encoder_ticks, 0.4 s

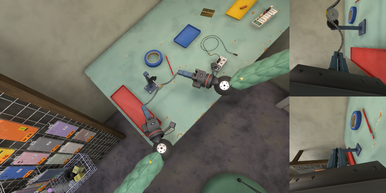R joints -51 109 36 130 -20 -42 14, 755 -346 145, 97 24 -7, -2 -22 -98, 5. L joints 85 31 -93 121 -4 -65 -11, 779 -97 146, 90 -42 -8, 2 22 -97, 5. Torso joints 491. Camera 499 -25 905, 38 -14 -91, -74 -65 -21
1469,3283,2454,3531,1825,1574,2211,5,3011,2404,991,3429,2008,1305,1920,5,491

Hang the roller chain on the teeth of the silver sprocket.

1425,3415,2396,3528,1731,1432,2409,0,2943,2339,991,3386,1920,1283,1983,0,491
